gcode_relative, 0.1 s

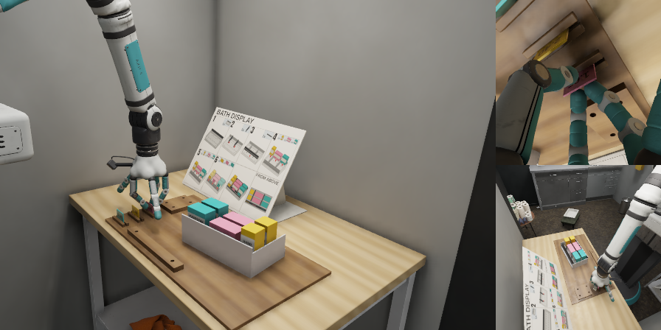R 532 119 44, 1 0 -100, 99 -11 1, 12, tips 0 -14 146, 112 -37 129, 9 11 147, -8 12 147, -111 -36 131. Base. Camera -63 -767 518, 72 62 -32, 67 -74 4

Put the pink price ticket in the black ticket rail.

G91 G1 X0.0 Y0.0 Z0.0 A0.0 B0.0 C0.0 S9.8
M100 (thumb) 0.0 1.1 0.0
M100 (middle) -2.1 -2.3 0.7
M100 (ring) 0.9 -2.0 0.0
